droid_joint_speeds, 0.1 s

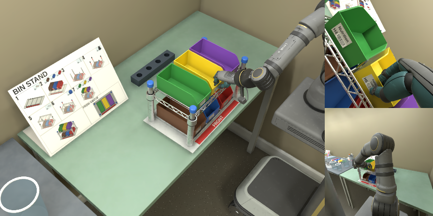R joints -16 18 53 115 -83 66 101, 373 317 201, 34 -19 -92, 93 16 32, 0, tips 13 35 104, 17 43 105, 3 42 105. Torso joints 580. Base. Camera -101 1189 1146, 44 -50 -74, -75 -66 1

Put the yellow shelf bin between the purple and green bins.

[0.05, -0.08, 0.03, 0.02, 0.05, -0.07, -0.07, 1.00, 0.000, 0.000, 0.000, 0.000, 0.000, 0.000, 0.000, 0.000, 0.000, 0.000, 0.000, 0.000, 0.00]
